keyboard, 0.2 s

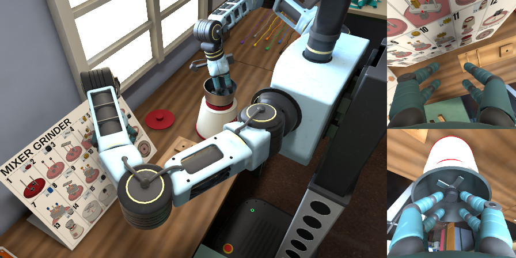R 107 614 823, 29 96 0, -2 0 100, 29, tips 18 -22 131, 19 23 131, -19 22 131, -19 -22 131. L -217 614 545, 1 100 0, 76 0 65, 43, tips 19 30 131, 19 -30 131, -19 -29 131, -19 30 131. Base. Camera 815, 0 70 71, 100 0 0

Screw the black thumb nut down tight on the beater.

R> a2 w6 q24
